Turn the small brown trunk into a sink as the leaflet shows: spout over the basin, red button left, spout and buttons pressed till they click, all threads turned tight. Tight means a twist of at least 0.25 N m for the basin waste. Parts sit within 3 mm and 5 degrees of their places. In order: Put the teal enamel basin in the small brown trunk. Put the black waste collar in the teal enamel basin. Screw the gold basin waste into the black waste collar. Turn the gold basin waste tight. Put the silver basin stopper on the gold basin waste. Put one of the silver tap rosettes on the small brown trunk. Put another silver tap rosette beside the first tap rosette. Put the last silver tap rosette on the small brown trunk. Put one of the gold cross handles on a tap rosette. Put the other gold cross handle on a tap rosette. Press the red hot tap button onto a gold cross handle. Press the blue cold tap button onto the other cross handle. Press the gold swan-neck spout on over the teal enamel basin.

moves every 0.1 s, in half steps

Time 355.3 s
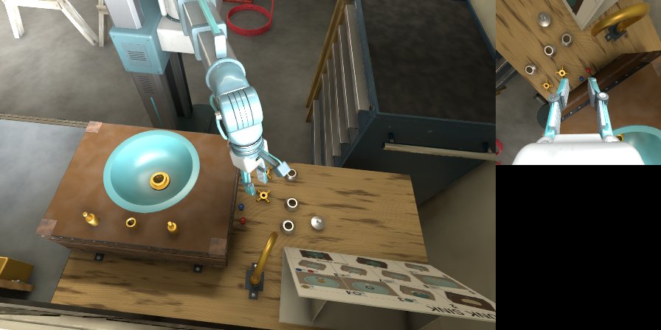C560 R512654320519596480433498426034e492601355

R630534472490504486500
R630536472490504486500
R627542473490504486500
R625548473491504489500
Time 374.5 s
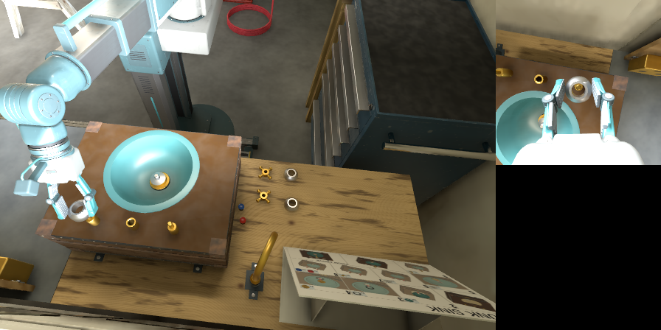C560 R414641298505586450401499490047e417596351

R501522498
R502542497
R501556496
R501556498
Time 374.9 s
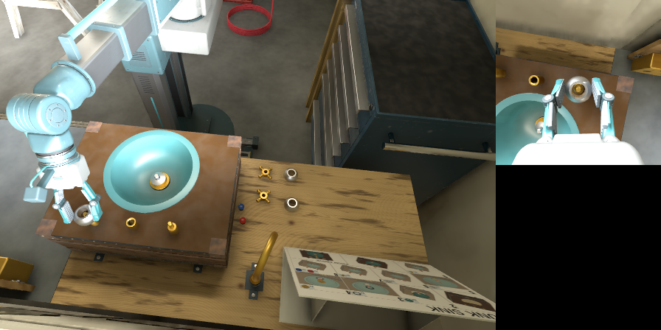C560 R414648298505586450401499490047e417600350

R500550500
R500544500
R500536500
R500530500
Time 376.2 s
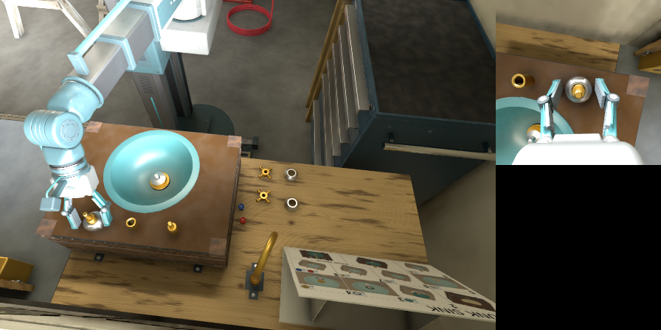C560 R414657298505586450401499490058e417610350

hold
hold
R502474501
R506446502500500500506
R523414506500498500500
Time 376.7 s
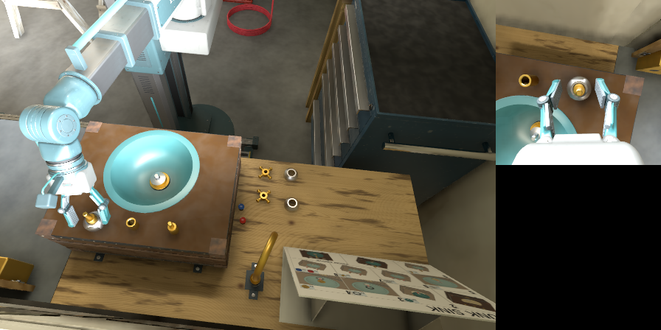C560 R415652298505586450401499490062e417607351

R544402510500494500500
R576412516502488501500
R605436520503484499500
R626466525503482499500
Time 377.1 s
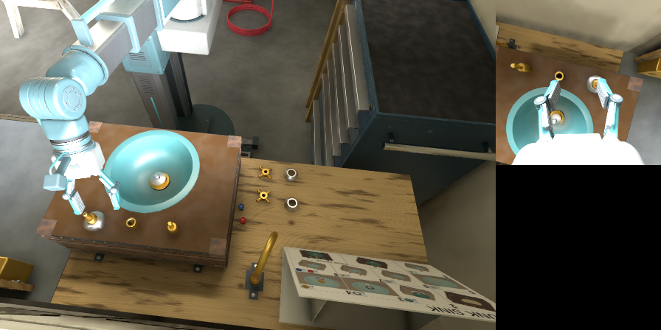C560 R428638301508587451401499483064e426594352

R635490529503482499500
R637508530502480501500
R637520530502480501500
R638526528503480499500
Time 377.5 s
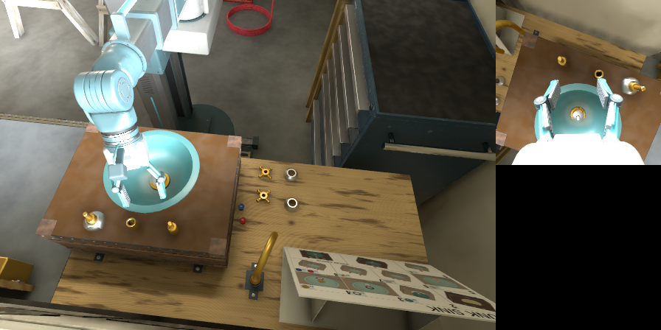C560 R451639306512588453404499472064e443593357

R638526528501480498500
R636526527501480498500
R635526529501480498500
R635526529501480498500
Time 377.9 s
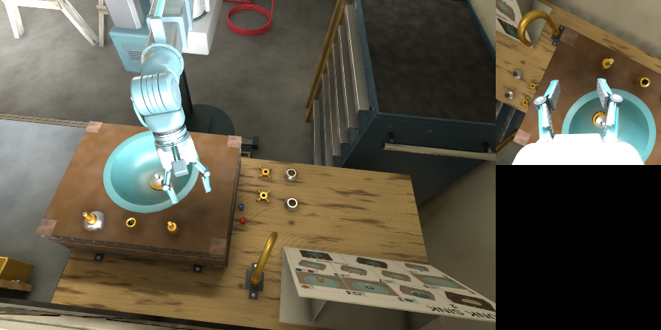C560 R475644311518588456408499461064e460597360

R637526530500480500500
R637526530500478500500
R637528530500478500500
R635528529501480498500
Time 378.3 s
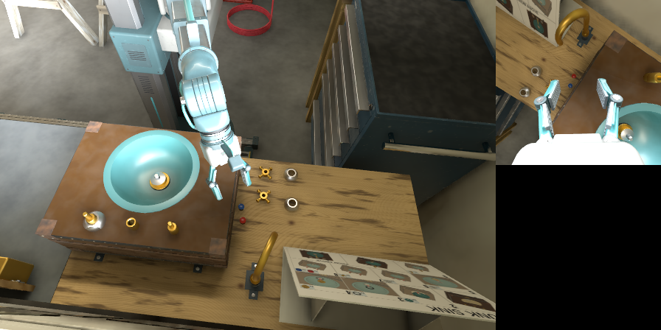C560 R498648316523588458413499450064e477601364

R635528529499480497500
R635534529499480497500
R633542528499480497500
R627554526499482497500
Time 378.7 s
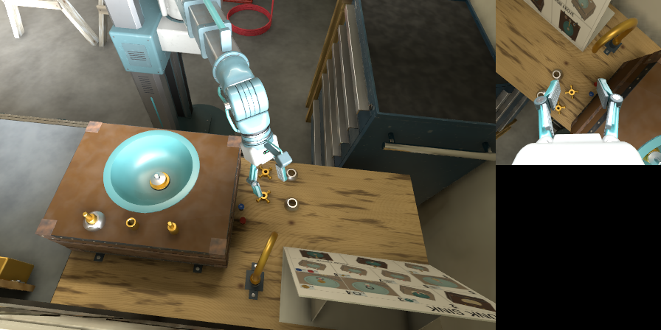C560 R521655321528588461420499441064e494606366

R617570524498482499500
R599588521498484499500
R581606519498488499500
R557618512499492497500
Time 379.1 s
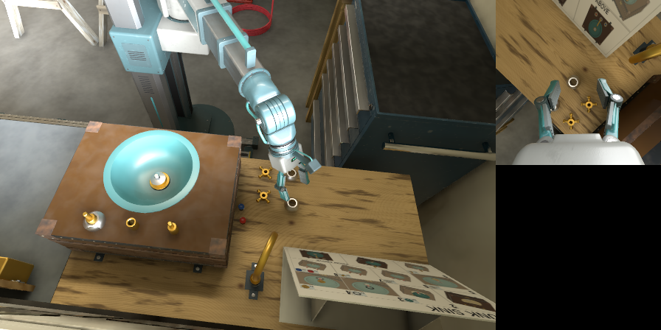C560 R538670325532587463425499434064e508618368

R536622508
R517602504
R506574502500498500500
R500542500
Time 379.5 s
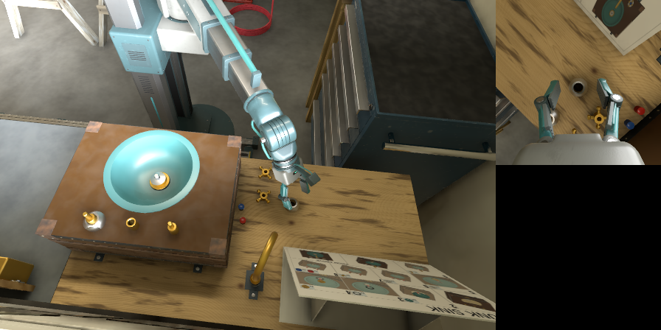C560 R541687325533587463426500433064e511634369

R500522500
hold
hold
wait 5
R498518503
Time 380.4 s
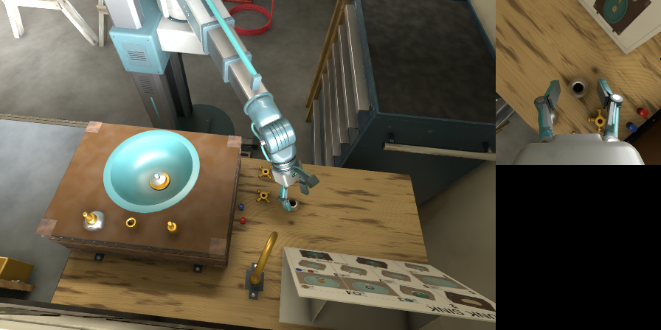C560 R541688325533587463426499433064e511636369

R497534505
R497550505
R499552502
R500544500
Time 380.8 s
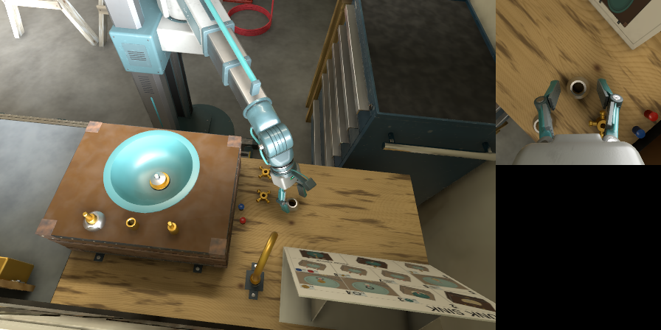C560 R541695326533587463426500433064e511642369

R500534500
R500520500
R500510500
hold
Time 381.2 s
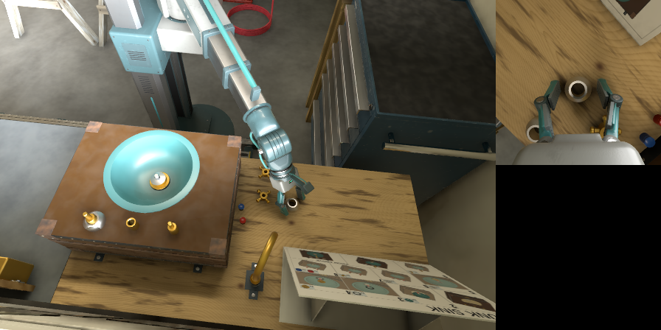C560 R541700326533587463426500433064e511646369

R500502500
R500502500500500500460
R500502500500500500460
R500500500500500500460
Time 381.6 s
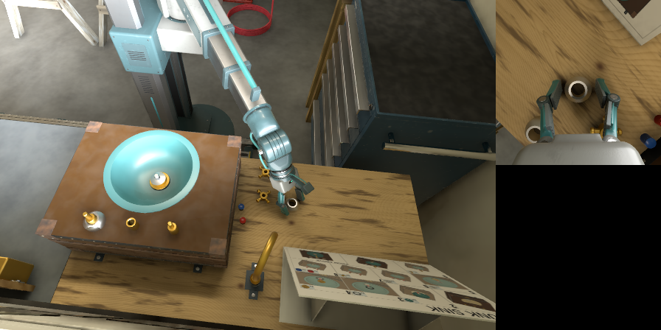C560 R541700326533587463426500433054e511646369

R500500500500500500460
R500500500500500500460
R500500500500500500490
R500500500500500500490
R500500500500500500490
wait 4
R500476500
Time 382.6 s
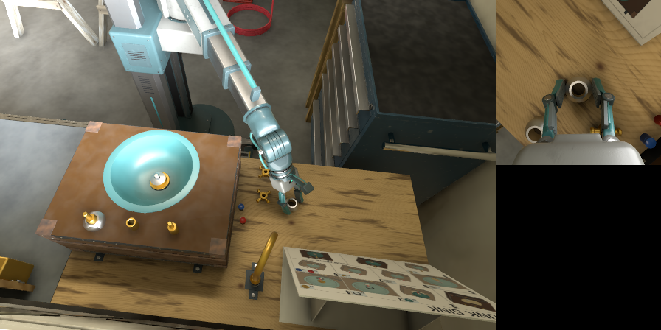C560 R541700326533587463426499433047e511646369

R497448501
R493412500500502500500
R487388498
R479376495500504500500
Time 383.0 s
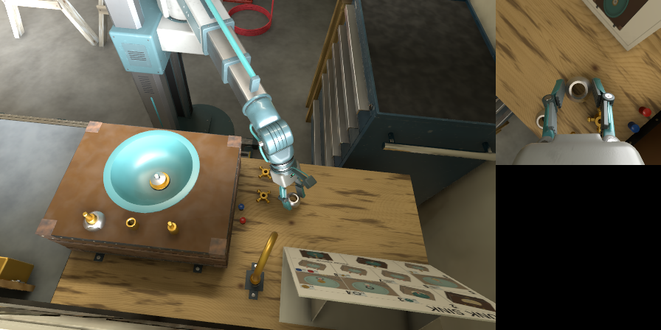C560 R540688326533587463426499433047e510636369

R470372491500504500500
R457376488502506501500
R444382483502508501500
R428392478502510501500
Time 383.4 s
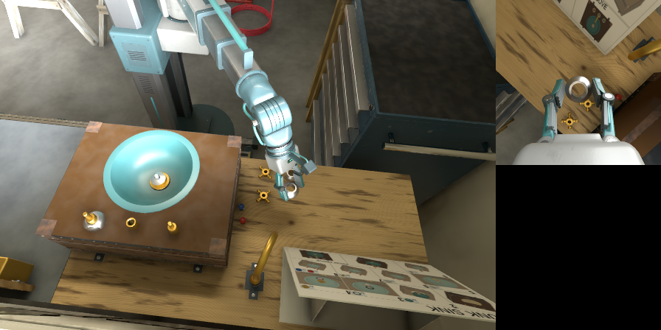C560 R533666324531587462424500436047e505617368

R416400477500512500500
R404412474500514500500
R397424471500516500500
R387438467502516501500
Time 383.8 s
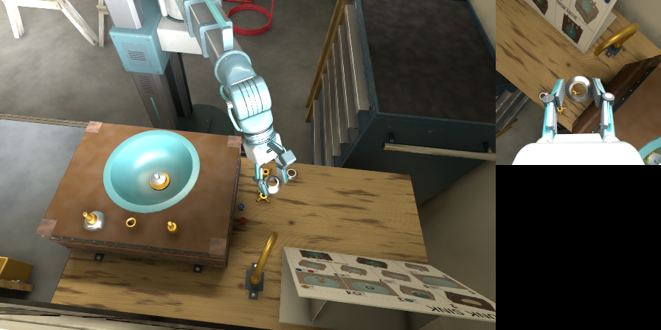C560 R518651320528587461419500442047e494604366

R381448465502518501500
R377460464501518503500
R375466463499518502500
R372474464499518502500
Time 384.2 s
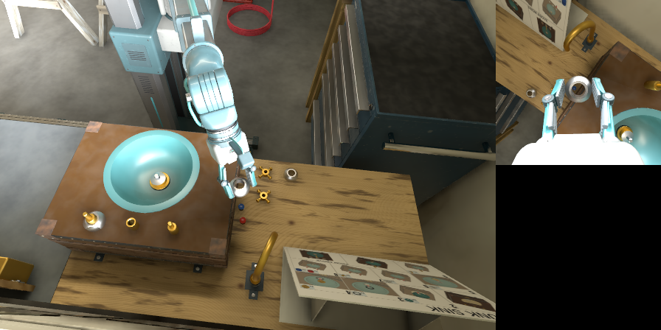C560 R497643314524588458413500450047e479597361

R371478463500520500500
R371480463500520500500
R371482463499520502500
R372486464497520501500
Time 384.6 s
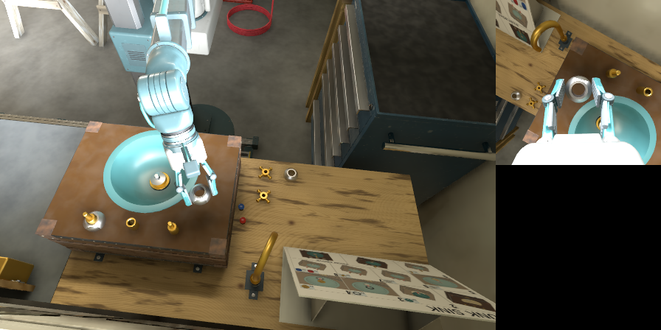C560 R475639307519588456408500460047e462594356

R371490463497520501500
R371496463498518499500
R372502464497518501500
R381518465497518501500
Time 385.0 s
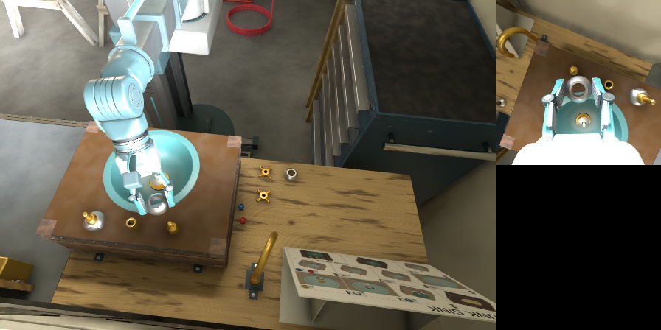C560 R453638300514587453404500471047e445593352

R397530471499516502500
R427540479500512500500
R457540488
R483530496
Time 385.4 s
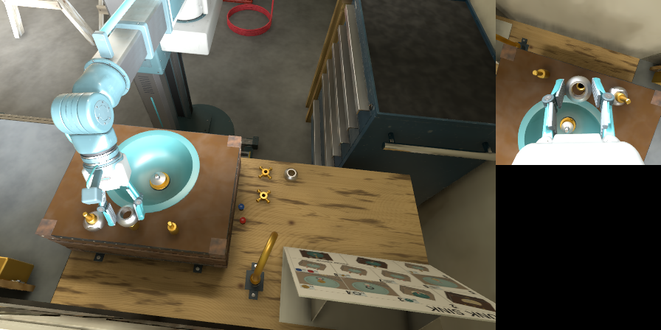C560 R439644296511587452402500478047e435598348

R494518498
hold
hold
hold
hold
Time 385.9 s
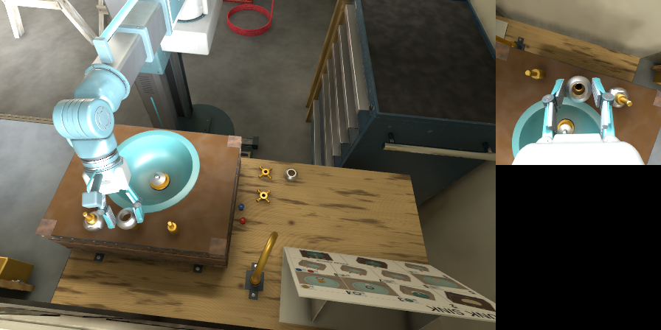C560 R438646296511587451402500478047e434600348

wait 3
R501516498
R501534498
R501546498
R501544498
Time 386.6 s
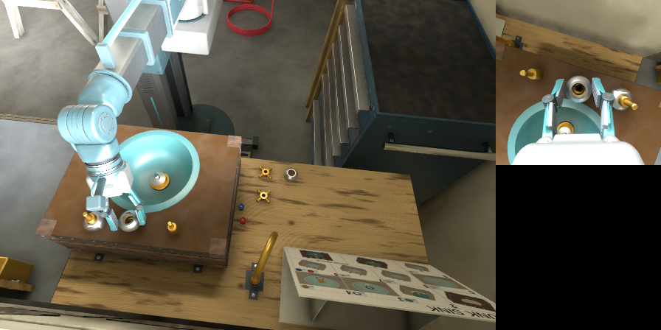C560 R438651296511587451402500478047e435604348

R500538500
R500532500
R500524500
R500514500
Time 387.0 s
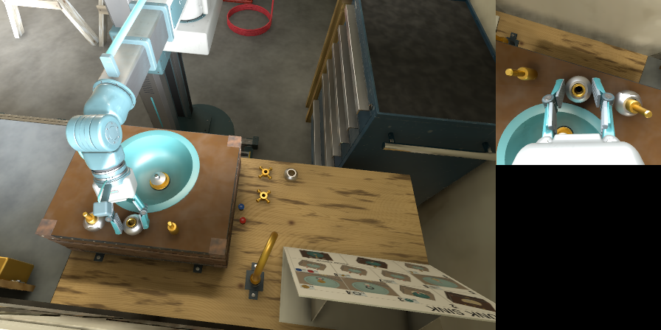C560 R438656295511587451402500478047e435609348

hold
hold
hold
R500500500500500500511
hold
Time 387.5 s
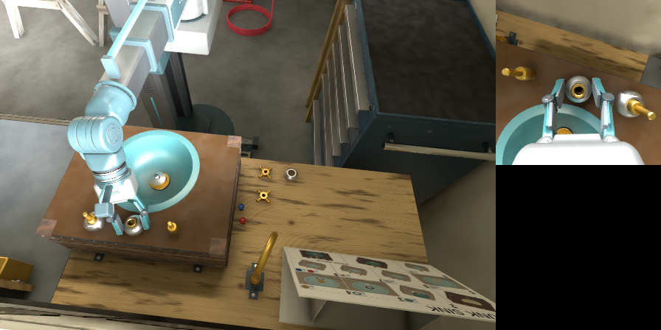C560 R438657295511587451402500478047e435610348

hold
hold
hold
hold
R502480501
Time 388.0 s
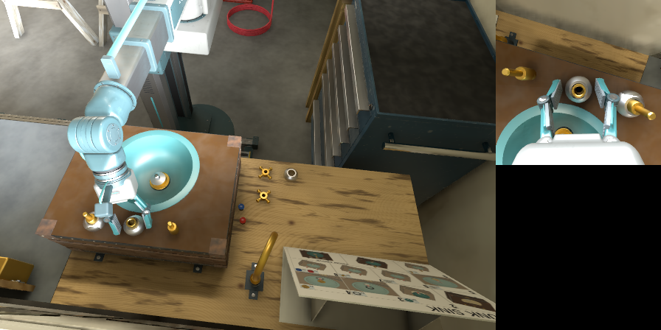C560 R438657295511587451402500478058e435610348

R508462506500498500500
R532450517500494500500
R558454532502490501506
R587468547502486501500
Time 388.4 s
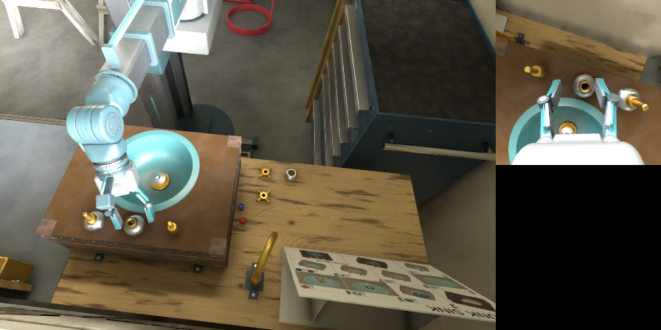C560 R442650298512587452403500476059e438604350

R604482556503484502500
R614492560502482501500
R618500561502480501500
R618504561502480501500
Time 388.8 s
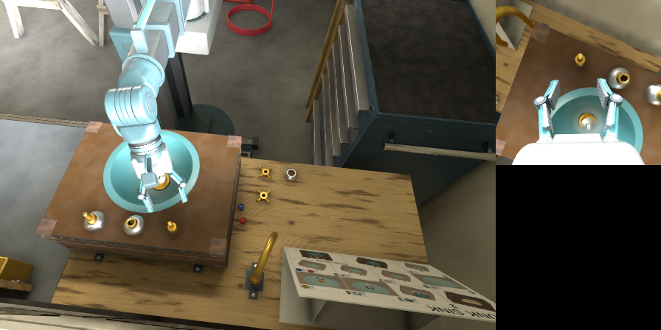C560 R461648308515588454406499466064e452602359

R617508563503480499500
R617510563503480499500
R617512563503480499500
R617512563503480499500
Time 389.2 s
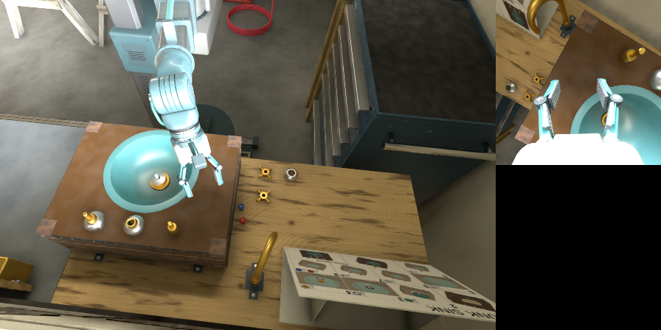C560 R481650319520588457411499455064e466603367

R617514563503480499500
R617516563501480498500
R615518562500480500500
R615522562500482500500
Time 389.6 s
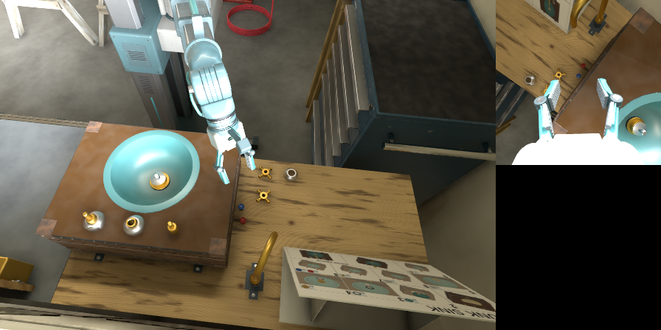C560 R501652330525589461416499445064e481605376

R614526560501482498500
R614534560501482498500
R610542558499480497500
R606554558499482497500
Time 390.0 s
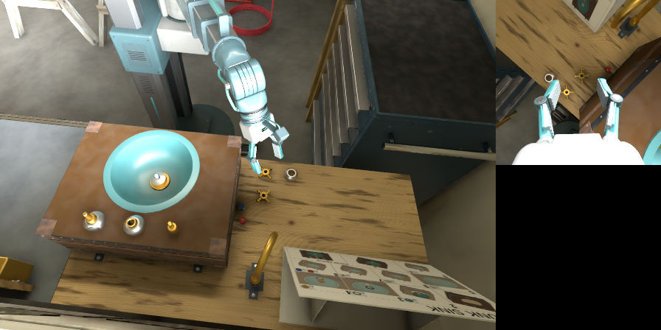C560 R520658340529589464423499437064e495609384

R601562554499482497500
R592578550501484498500
R580590542500486500500
R561604532500490500500
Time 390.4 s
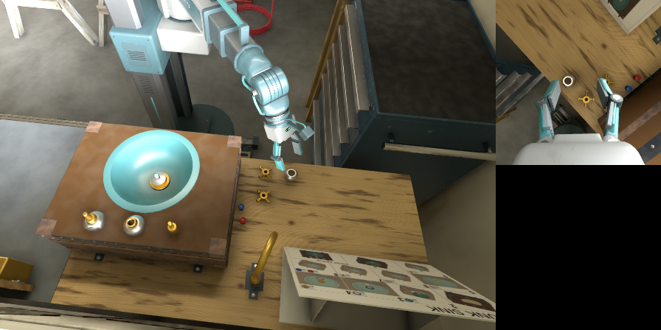C560 R536670349533588466429499429064e506620390

R543606522498492499500
R524588514
R512564508
R505538503
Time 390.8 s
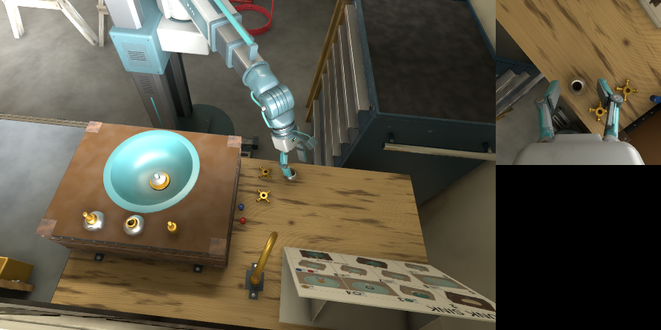C560 R542686352534588467432499427064e510633392

R502520501
hold
hold
R500500500
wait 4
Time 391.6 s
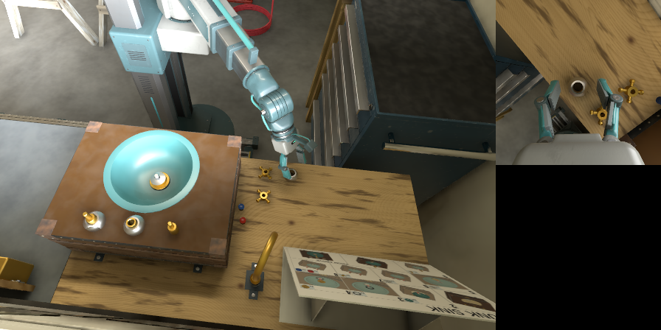C560 R542689352534588467432499427064e510635392

R501516503503500499500
R502534504
R502550504503498499500
R502552501
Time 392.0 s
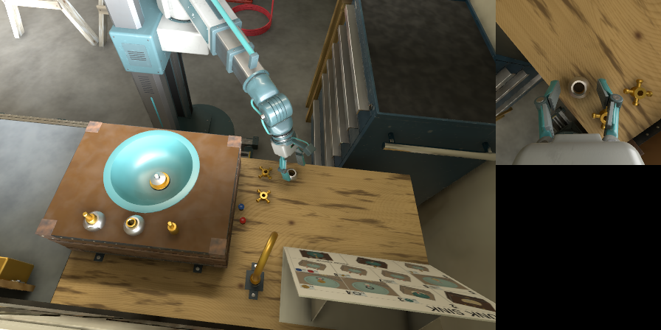C560 R543694352535588468432500427064e511639392

R500544500
R498530499
R500518500
R500510500
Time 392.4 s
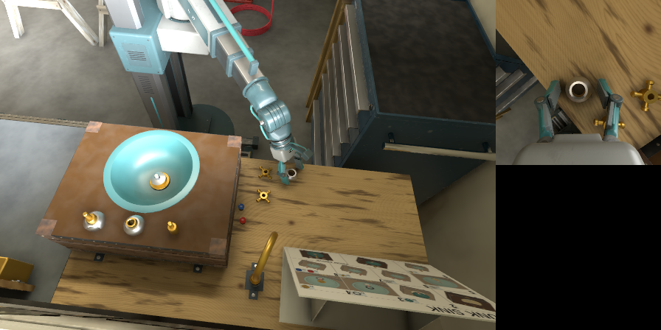C560 R543699352535588469432501426064e510644391

R500506500
hold
R500500500500500500460
R500500500500500500460
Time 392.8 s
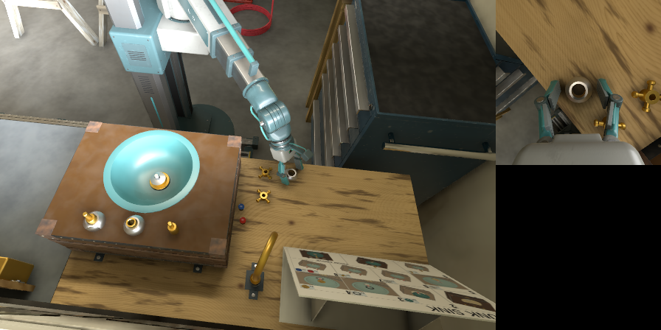C560 R543700352535588469432501426062e510645391

R500500500500500500460
R500500500500500500460
R500500500500500500460
R500500500500500500490
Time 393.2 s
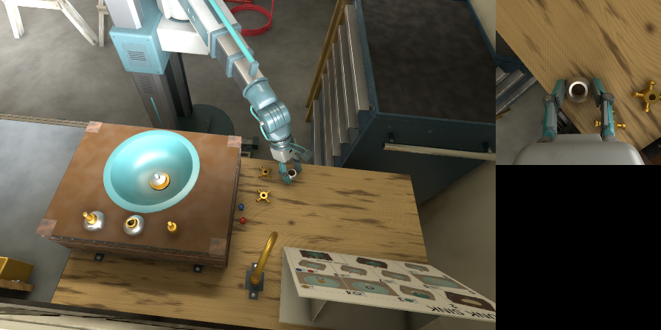C560 R543700352535588469432501426047e510645391

R500500500500500500490
R500500500500500500490
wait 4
R498474499
R495444497500502500500
R485408490
R474388482502504501500
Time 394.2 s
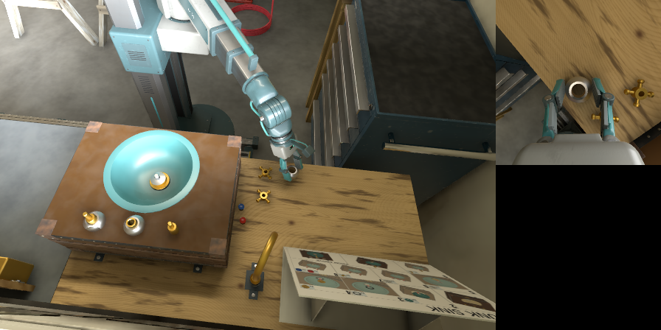C560 R542692352535588468432500427047e510638391

R456380468502508501500
R443382456502510501500
R429394447500512500500
R418404439500514500500
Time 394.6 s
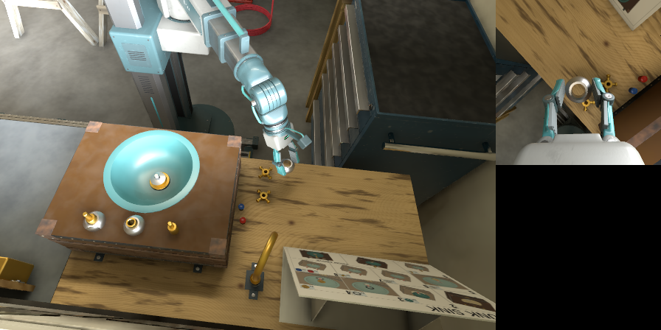C560 R533672345533589468428501430047e504621386

R410414434500516500500
R405422430501516503500
R400432427501518503500
R398438423499518502500
